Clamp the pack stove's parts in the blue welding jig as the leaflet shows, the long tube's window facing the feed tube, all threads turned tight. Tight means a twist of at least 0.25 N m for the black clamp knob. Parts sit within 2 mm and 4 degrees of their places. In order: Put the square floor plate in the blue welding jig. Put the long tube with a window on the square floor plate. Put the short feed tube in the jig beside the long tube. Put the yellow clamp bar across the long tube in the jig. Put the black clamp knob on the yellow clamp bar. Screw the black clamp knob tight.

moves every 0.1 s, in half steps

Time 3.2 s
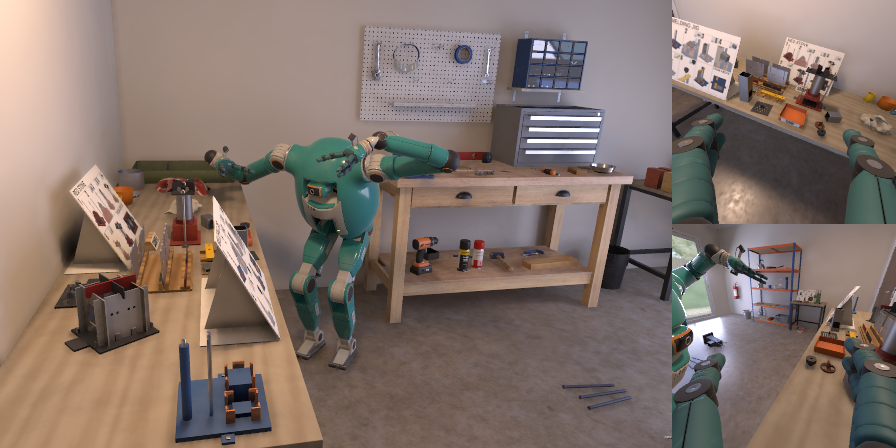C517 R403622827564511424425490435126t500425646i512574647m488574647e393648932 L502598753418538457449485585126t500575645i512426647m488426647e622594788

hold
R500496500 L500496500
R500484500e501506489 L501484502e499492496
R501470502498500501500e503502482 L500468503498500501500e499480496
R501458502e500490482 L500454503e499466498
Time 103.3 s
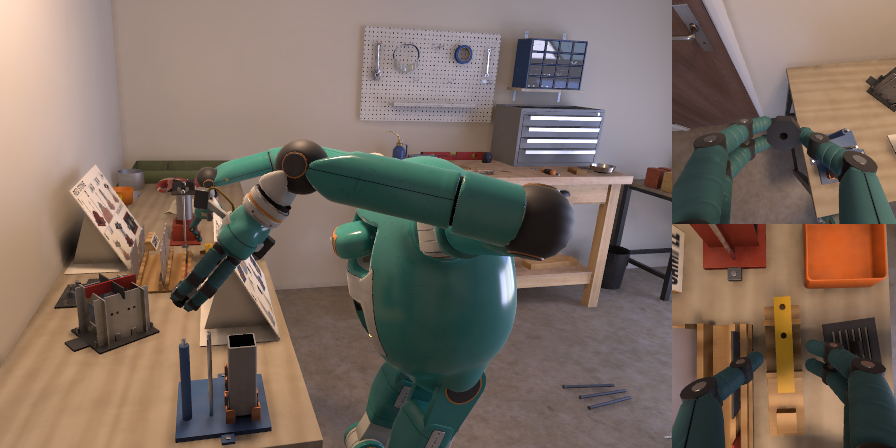C517 R403649680491594533596500527046t500468645i512532647m488531646e480574665 L456581424436577497495500600027t500523645i512479646m488480646e566547411

R498530510t500504499i500496499m500497499
R498528510t500501500i500497500m500498500
R498526510t500504500i500497500m500497500
R496526508t500501501
R498528510t500504500i500496500m500497500
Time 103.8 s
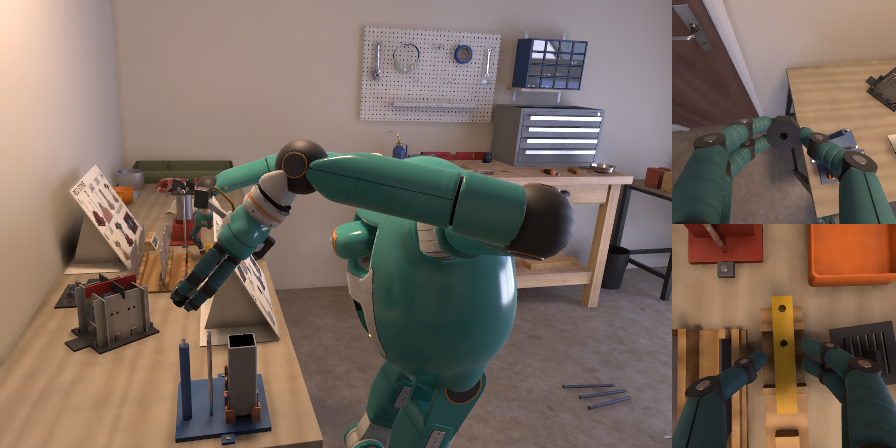C517 R402657683491594533596500527038t500472645i512527646m488527646e479579664 L456581424436577497495500600027t500523645i512479646m488480646e566547411

R499526508t500500501i500499500m500499500
R498520507
R498510504t500499500
R498506501
R500502500
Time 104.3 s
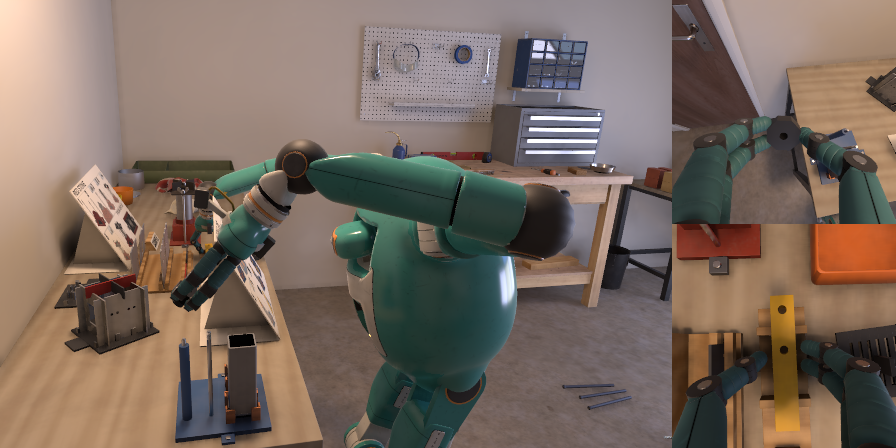C517 R401661684491594533596500527036t500473646i512526646m488526646e478582663 L456581424436576497495500600027t500523645i512479646m488480646e566547411

hold
Rt500504500i500496500m500497500
Rt500512500i500489500m500489500
Rt500512500i500489500
Rt500507500i500489500m500489500
Rt500504498i500497499m500498499
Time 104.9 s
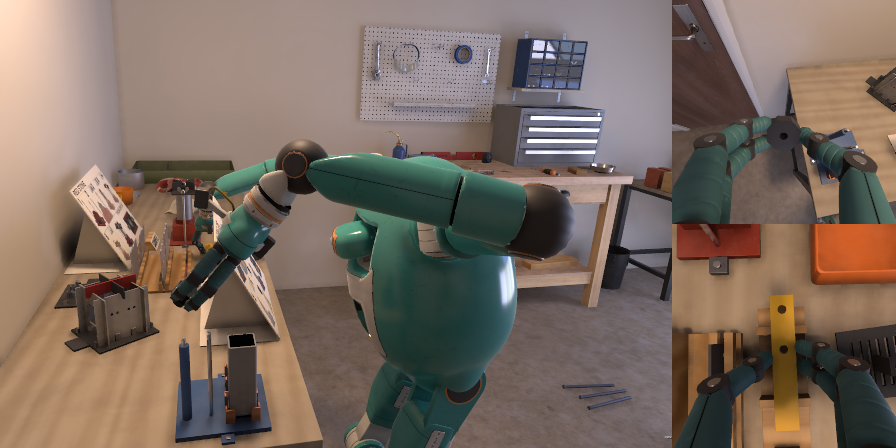C517 R402661684491594533596500527022t500480646i512520647m488520647e478582663 L456581424436576497495500600027t500523645i512479646m488480646e566547411

Rt500514493i500490495m500491496
Rt500524488i500484492m500485493
Rt500525487i500481492m500482492
Rt500525488
Rm500481493
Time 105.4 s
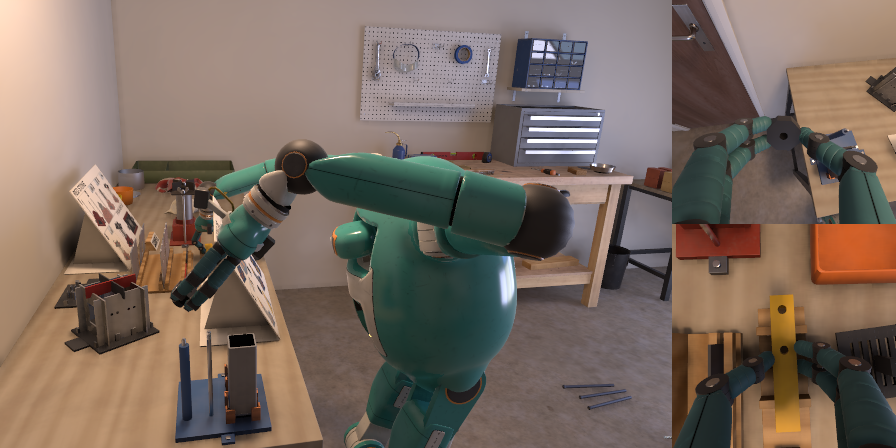C517 R402661684491594533596500527020t500482645i512519646m488519646e478582663 L456581424436577497495500600027t500523645i512479646m488480646e566547411

Rt500524489
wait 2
R502480493
R504460486
R503448485
R504448483
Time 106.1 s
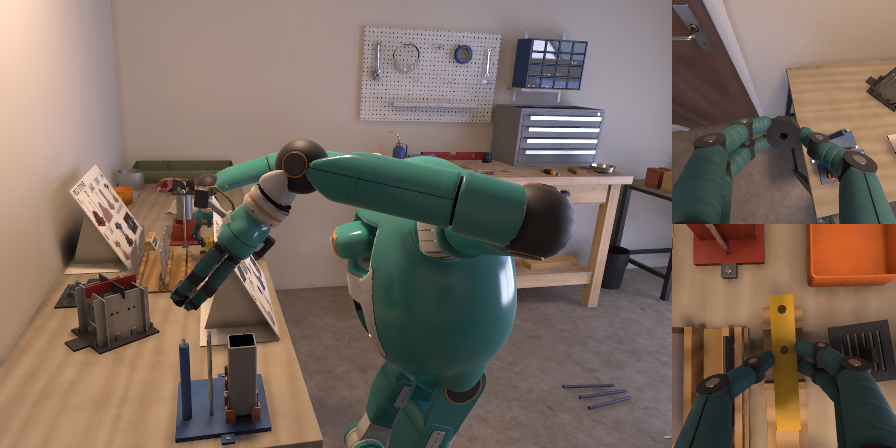C517 R402653682491594533596500527020t500482645i512519646m488519646e479578664 L456581424436576497495500600027t500523645i512479646m488480646e566547411

R501444473500498500500 Lt500474489i500524490m500519493
R492442460499494498500
R481442440497488497500e488474489
R473444421497482497500e476480481
R471448409497480497500e476486478
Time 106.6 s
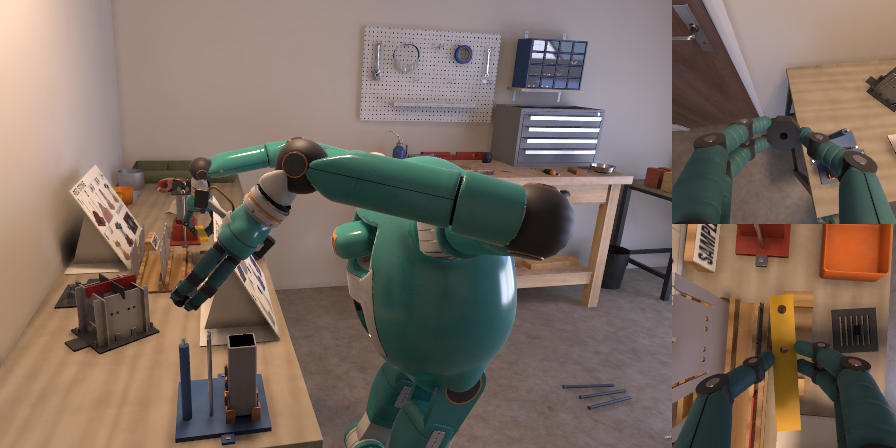C517 R398638666489595531593499537020t500482645i512519646m488519646e478571663 L456581424436577497495500600027t500523645i512479646m488480646e566547411

R473450408497480497500e474490475
R475454407497480497500e470490470
R475456404497478497500
R479458403497478497500
R484460402496480498500
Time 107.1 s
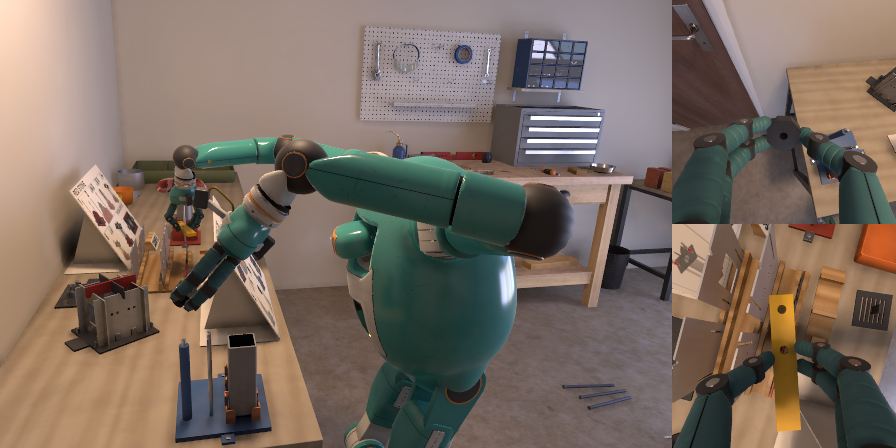C517 R392626641486595526584498555020t500482645i512519646m488519646e470568655 L456581424436577497495500600027t500523645i512479646m488480646e566547411

R487464399496480498500
R488466398497480497500
R492470397499480498500
R496472394497478500500
R500476396497478500500
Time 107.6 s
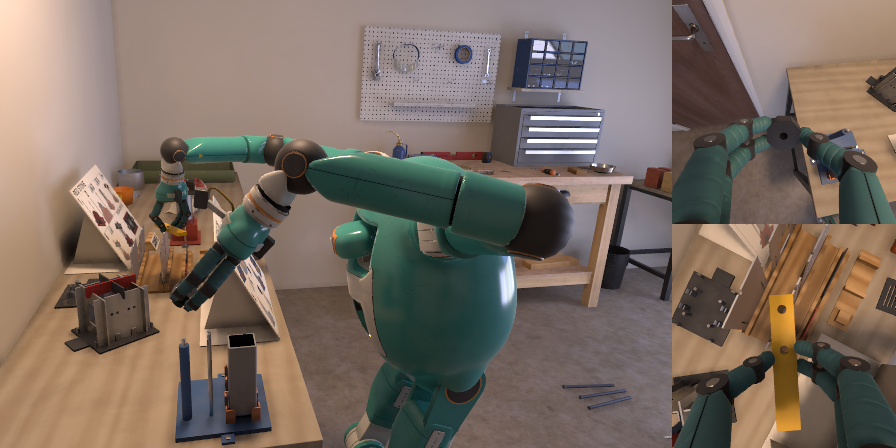C517 R390619616483596521573498568020t500482645i512519646m488519646e463567645 L456581424436577497495500600027t500523645i512479646m488480646e566547411

R503478394497480500500
R507482393499480498500
R510482393499478498500
R514486395497478500500
R518488397497480500500
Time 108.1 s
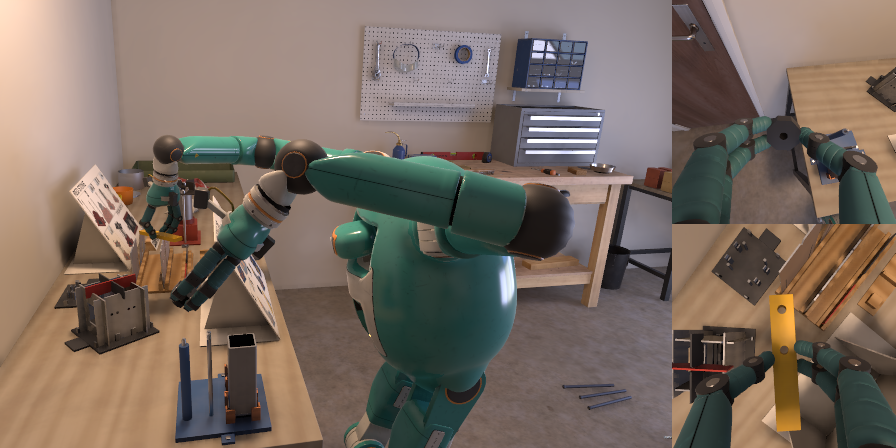C517 R392614587479596516558499581020t500482645i512519646m488519646e456566631 L456581424436577497495500600027t500523645i512479646m488480646e566547411

R522490396497480500500
R526490393498478501500
R530494395498478501500
R532496398500480500500
R538498401500480500500
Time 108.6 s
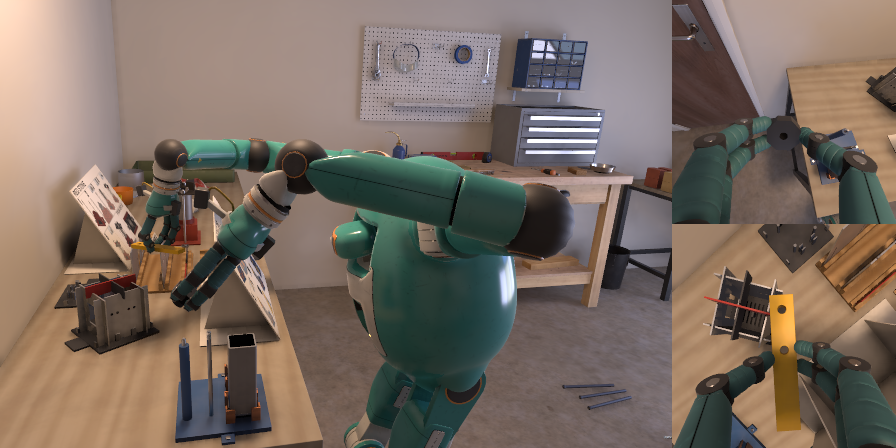C517 R401613556476597511540500592020t500482645i512519646m488519646e452566616 L456581424436577497495500600027t500523645i512479646m488480646e566547411

R540498401498478501500
R543500402498478501500
R547500404500480503500
R551500405500480503500
R554502406498480501500t500523490m500480492
